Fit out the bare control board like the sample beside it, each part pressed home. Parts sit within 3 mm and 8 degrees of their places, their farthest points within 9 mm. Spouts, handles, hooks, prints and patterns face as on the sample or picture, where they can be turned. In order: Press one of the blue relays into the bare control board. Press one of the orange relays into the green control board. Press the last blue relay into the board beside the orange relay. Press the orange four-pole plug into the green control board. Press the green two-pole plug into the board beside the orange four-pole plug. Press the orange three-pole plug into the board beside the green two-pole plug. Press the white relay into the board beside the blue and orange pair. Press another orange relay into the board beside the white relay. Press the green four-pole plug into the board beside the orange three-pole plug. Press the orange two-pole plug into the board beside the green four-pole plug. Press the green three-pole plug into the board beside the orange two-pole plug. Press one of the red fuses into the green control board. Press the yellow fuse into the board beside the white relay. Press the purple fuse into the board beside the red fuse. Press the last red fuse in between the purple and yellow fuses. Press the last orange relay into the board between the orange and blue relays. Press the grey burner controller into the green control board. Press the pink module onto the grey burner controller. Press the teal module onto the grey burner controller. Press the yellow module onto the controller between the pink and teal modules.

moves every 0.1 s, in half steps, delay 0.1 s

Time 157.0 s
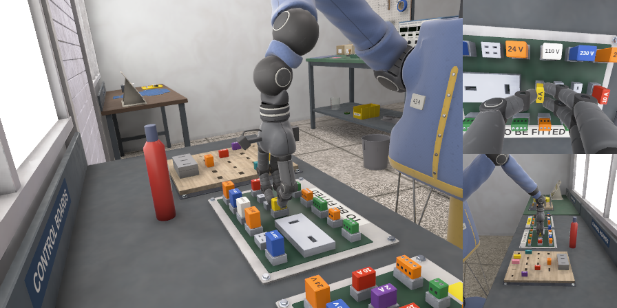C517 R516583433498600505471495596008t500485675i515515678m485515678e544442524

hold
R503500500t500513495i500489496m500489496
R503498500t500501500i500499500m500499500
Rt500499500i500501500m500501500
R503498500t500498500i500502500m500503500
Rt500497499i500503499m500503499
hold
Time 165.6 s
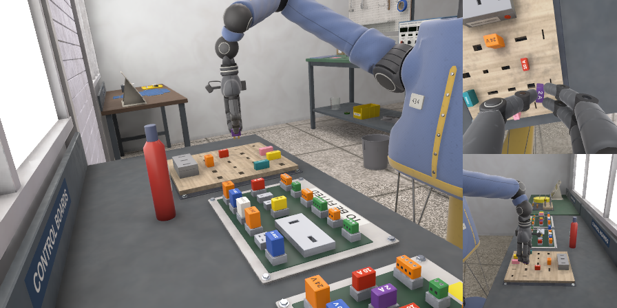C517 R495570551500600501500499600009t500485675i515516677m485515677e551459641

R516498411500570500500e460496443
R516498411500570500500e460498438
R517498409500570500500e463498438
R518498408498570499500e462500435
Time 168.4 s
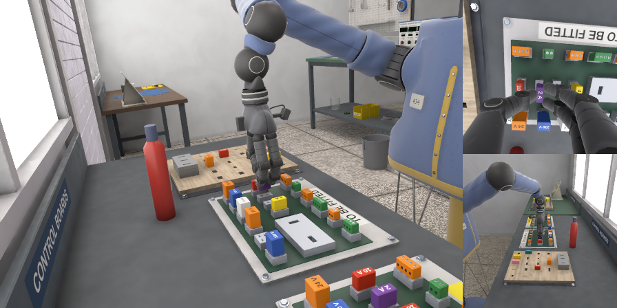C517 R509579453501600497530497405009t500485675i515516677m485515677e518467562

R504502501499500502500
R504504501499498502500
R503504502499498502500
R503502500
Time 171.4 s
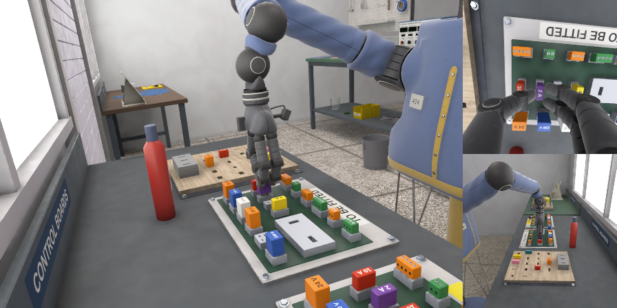C517 R509578454500600496531496405014t500482676i515518678m485517678e518466563

Rt500498500m500502500
Rt500498501
R504498498
Rt500499501
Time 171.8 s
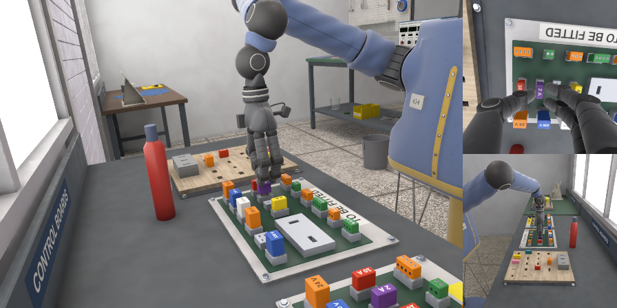C517 R509578454500600496531496405016t500480676i515519678m485519678e518466563

hold
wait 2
Rt500505500i500496501m500496501
hold
R504498498t500506500i500495500m500496500
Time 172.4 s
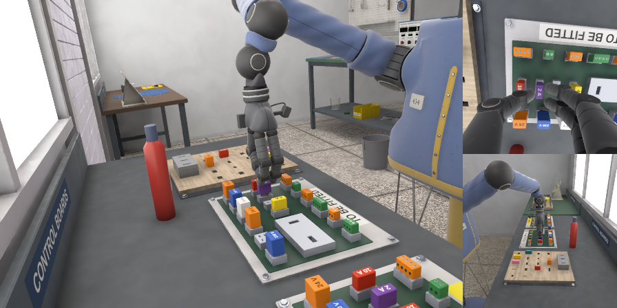C517 R509578454500600496531496405016t500480677i515518678m485519678e518466563

Rt500505500i500494500m500494500
Rt500505500i500494500m500494500
Rt500505500i500494500m500495500
Rt500505500i500495500m500494500
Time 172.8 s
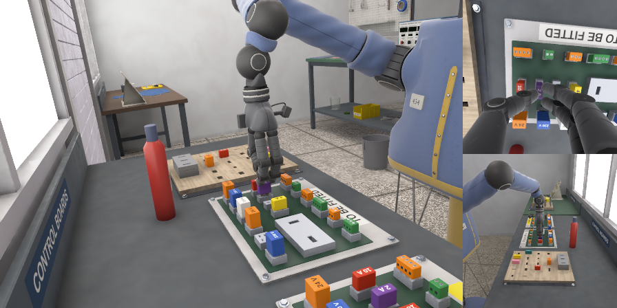C517 R509578454500600496531496405003t500487677i515512679m485512678e518466563

R503498500t500507497i500494498m500494498
Rt500516492i500487494m500487494
R503500500t500520489i500484492m500484492
Rt500522488i500482491m500482491
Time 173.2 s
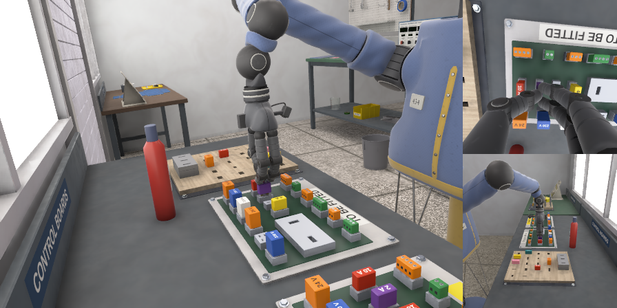C517 R510578454500600496531496405000t500494675i515506677m485506677e518466563

Rt500515492i500487494m500488494
Rt500509496i500492497m500493497
R502500497t500503499i500497499m500498500
R502502497t500497501i500501501m500502501
R503508500i500501500
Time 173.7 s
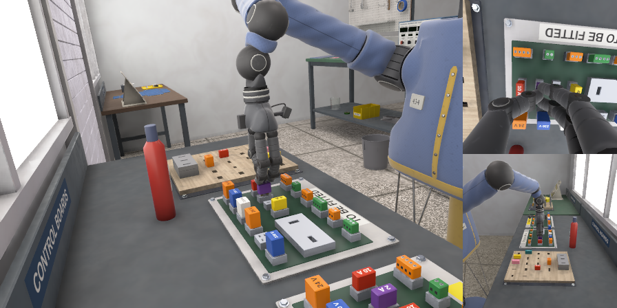C517 R510578454500600496531496405000t500495675i515505677m485506677e518466563

R503514500t500506497i500495498m500495498
R503518500t500518490i500486493m500486493
R503522500t500523486i500481490m500481490
R503522500t500522487
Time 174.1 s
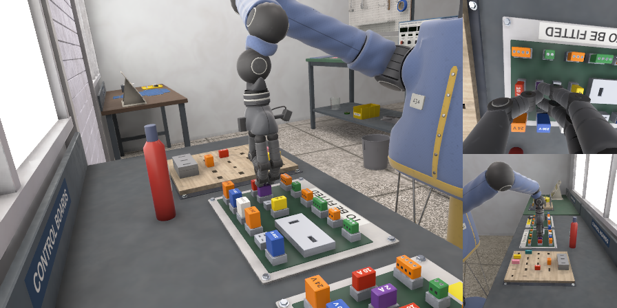C517 R510580454500600496531496405000t500496674i515504676m485504676e518467562

R502526501
R502526501m500483492
R502524501
R502518501
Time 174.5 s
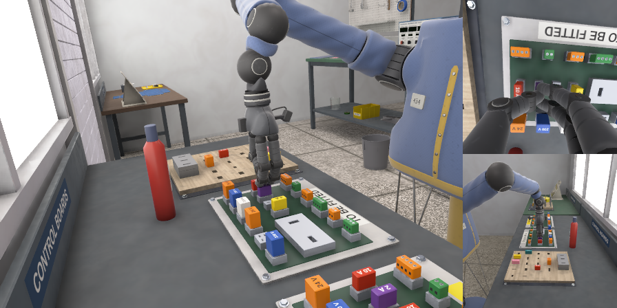C517 R510580453500600496531496405000t500497673i515504676m485504676e517468562

R500514503
R502508501
R502504501
hold
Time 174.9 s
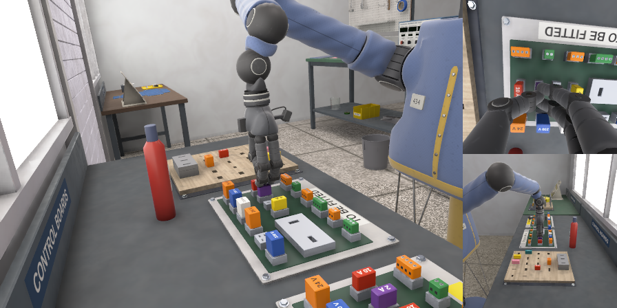C517 R510580453500600496531496405000t500497673i515503676m485504676e517468562

hold
R502492501t500517490i500485493m500486493
R502480504502500501500t500504497i500498498m500498498
R496468519t500487502i500512501m500512501e511480520
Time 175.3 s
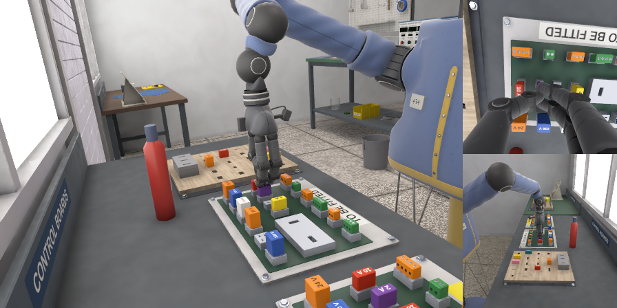C517 R509579454500600496531496405000t500496673i515504676m485504676e517467563

R491462540t500482503i500516502m500516502e513478541
R481472570e521468561
R472486593e528464575
R468492605502500501500e523476586
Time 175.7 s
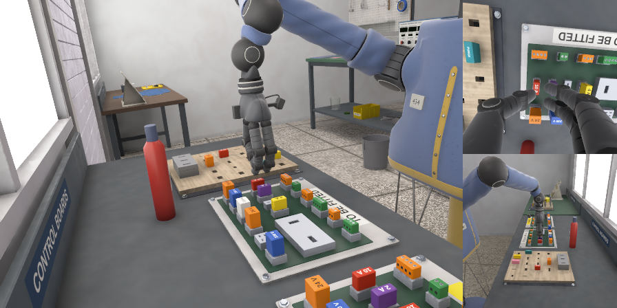C517 R506573465500600496531497405016t500480676i515518678m485519678e521462571

R469496608503500500500e515496591
R468498609i500501500e512506591
R469498608e515510591
R469496608e517510587
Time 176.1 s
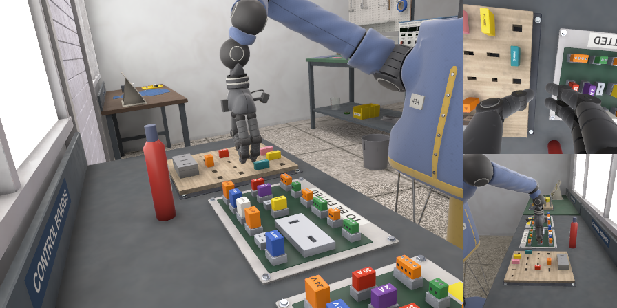C517 R498573491500600497531497405020t500478677i515520678m485520678e526459595

R468496609504500501500e520512587
R467496611e522512584
R469498608e524514580
R469496608e526514579
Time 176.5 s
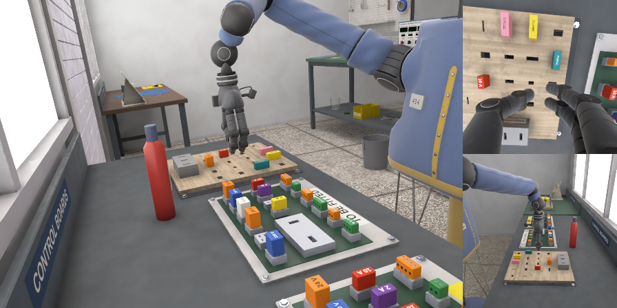C517 R492573511500600498531498405020t500478677i515520678m485520678e530461609

R468498609e527516577
R469498600503502502500e526516567
R474500587e521516554
R480506567e514516539
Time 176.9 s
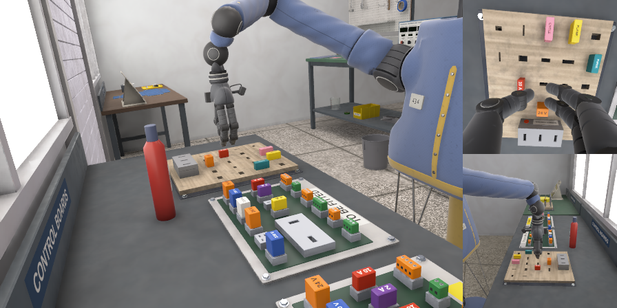C517 R485573536500600499531499405020t500478677i515520678m485520678e538465629

R486512544
R496514524503500500500
R500508507
R503502500
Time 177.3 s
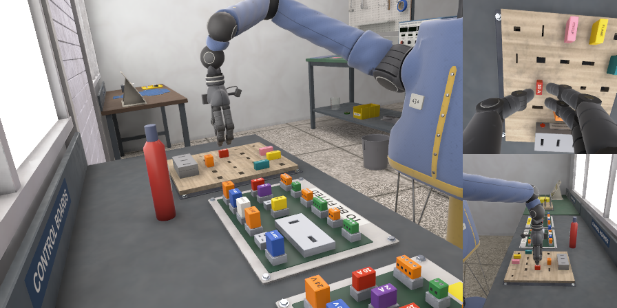C517 R483576542500600499531499405020t500478677i515520678m485520678e539466633

hold
hold
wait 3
R501498498
R500498497
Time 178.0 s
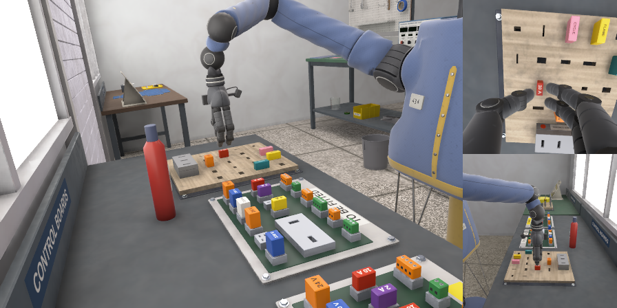C517 R483576542500600500531500405020t500478677i515520678m485520678e539467633

hold
hold
hold
R504508498
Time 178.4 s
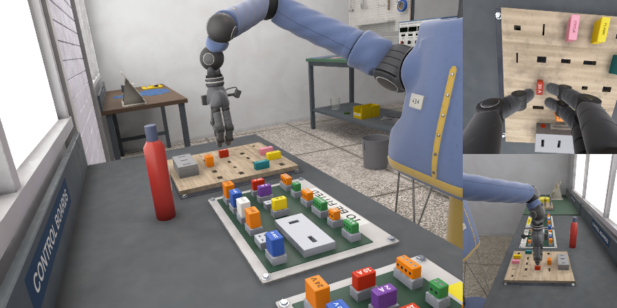C517 R482576542500600500531500405020t500478677i515520678m485520678e538467632

R506520499500498503500
R503528500
R503526500500500500500
R501520498
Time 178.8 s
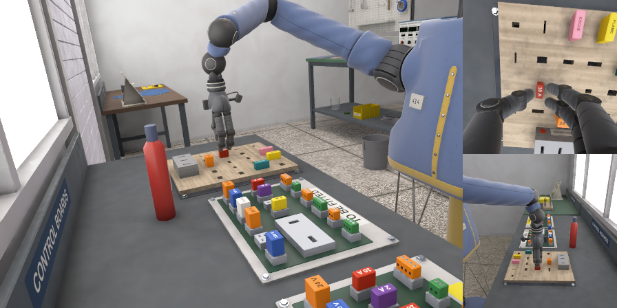C517 R483581542499600500531500405020t500478677i515520678m485520678e537469633

R501512498
R503506500
hold
R504498498
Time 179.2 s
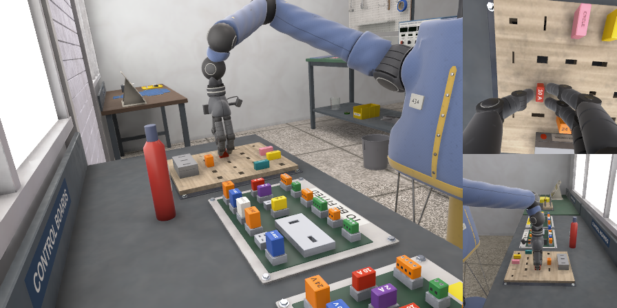C517 R483584542500600500531500405020t500478677i515520678m485520678e536471633

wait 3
Rt500505500i500495500m500495500
hold
Rt500505500i500495500m500495500
Rt500499500i500495500m500495500
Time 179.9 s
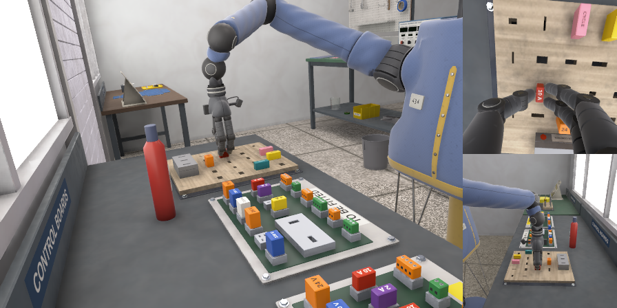C517 R483584542500600500531500405014t500481677i515517678m485517678e536471633

Rt500509496i500493497m500493497
Rt500520491i500486494m500486494
Rt500529486i500481491m500481491
Rt500527486m500481491
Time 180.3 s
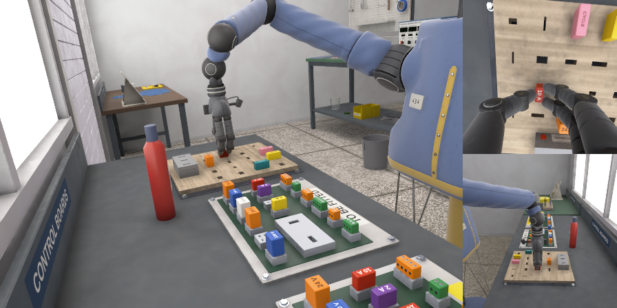C517 R483584542500600500531500405009t500483676i515515678m485515678e536471633

R503494500t500526487i500480491m500480491
R503486500
R503476500e507488500
R501468498
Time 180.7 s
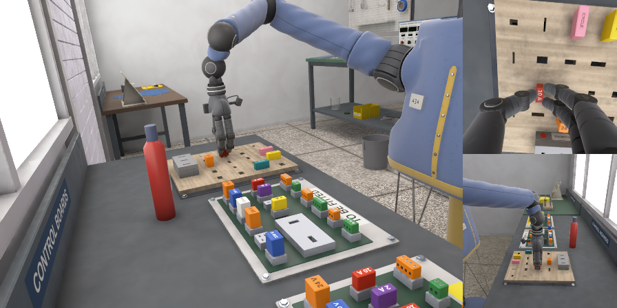C517 R483583542500600500531500405009t500484676i515515678m485515678e536470633

R502460497
R504456498
R506456487
R511458466
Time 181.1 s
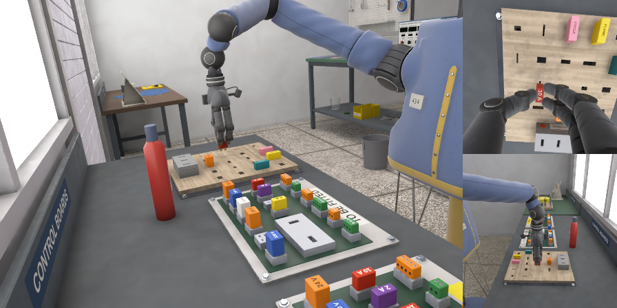C517 R483575542500600500531500405009t500484676i515515678m485515678e539467633

R520466440e491476460
R528480415e481478443
R533492401e474484436
R535498398498500499500e471492433
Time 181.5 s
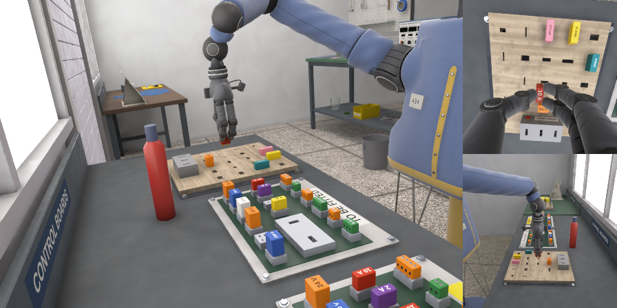C517 R487570528499600500531500405009t500484676i515515678m485515678e537461625

R534498399e472494435
R534498399e472496432
R535496398e473496427
R534498399e475498427
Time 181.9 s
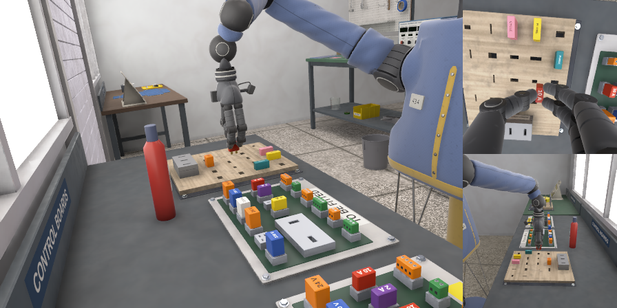C517 R493570507500600500531500405009t500484676i515515678m485515678e532459609

R532500398e477500425
R532498398496500499500e479500425
R534498399e482500424
R534498399e483502420
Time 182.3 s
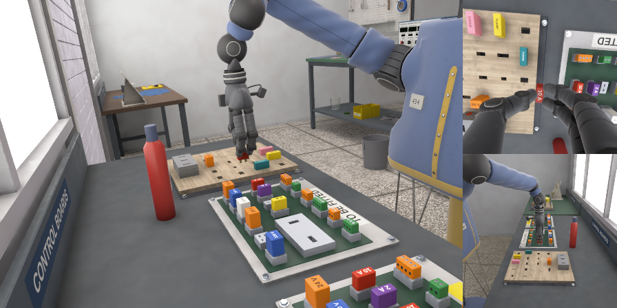C517 R499570486500600499531499405009t500484676i515515678m485515678e527457591

R535498398e483506415
R535496398e488506416
R534498399498500499500e491506415
R535500398e493506415
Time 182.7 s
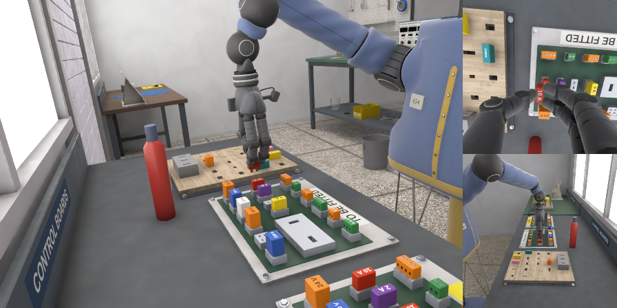C517 R506570465500600499531499405009t500484676i515515678m485515678e525457573

R533506404e494510418
R529518413497500500500e491518425
R522530437
R513538468
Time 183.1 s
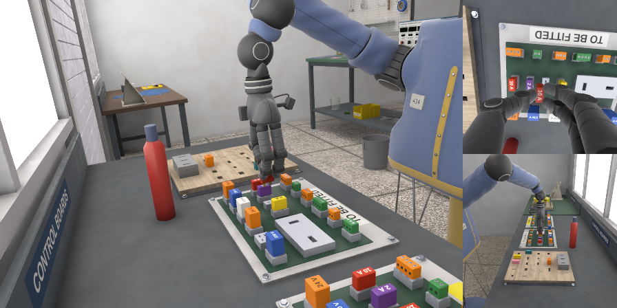C517 R511573446501600498531498405009t500484676i515515678m485515678e524458555

R506534492
R502522501
R503508500
R504500498
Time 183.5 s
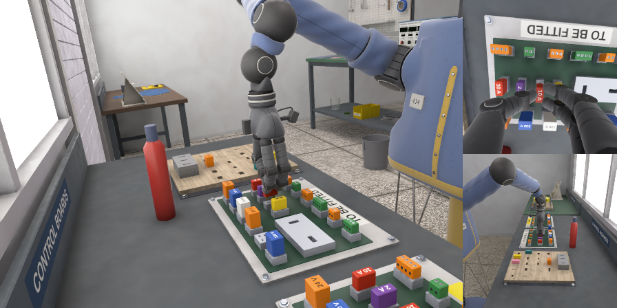C517 R512579444501600497531497405009t500484676i515515678m485515678e521462551

hold
hold
hold
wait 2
R503498500
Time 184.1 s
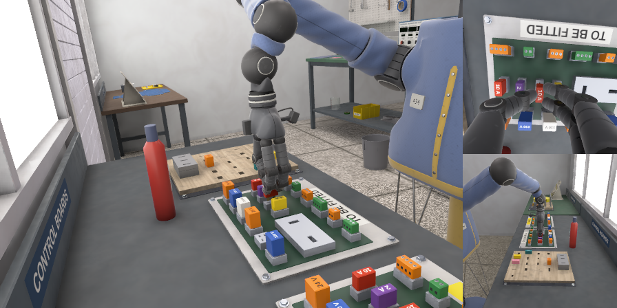C517 R512579444501600497531497405009t500484676i515515678m485515678e521462551

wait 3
R504500498500498500500
R504502498
R504504498
R503502500
